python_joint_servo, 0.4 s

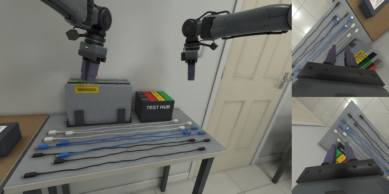R joints 1 9 -10 92 -17 -95 -26, 421 -254 286, -3 -19 -98, -80 59 -10, 29. L joints 2 8 -16 90 -26 -96 -12, 402 201 269, -5 20 -98, 80 59 8, 29. Torso joints 786. Base. Camera -144 156 405, 89 -30 -35, -29 -95 10
right.servo_j([0.016, 0.160, -0.173, 1.614, -0.301, -1.665, -0.454])
right.gripper.move(0.029)
left.servo_j([0.027, 0.134, -0.275, 1.571, -0.448, -1.667, -0.211])
left.gripper.move(0.029)
torso.move(0.786)
base.move(0.000, 0.000, 0.000)

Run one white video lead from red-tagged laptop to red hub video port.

right.servo_j([-0.011, 0.223, -0.308, 1.623, -0.388, -1.651, -0.514])
left.servo_j([-0.007, 0.215, -0.282, 1.595, -0.572, -1.652, -0.361])
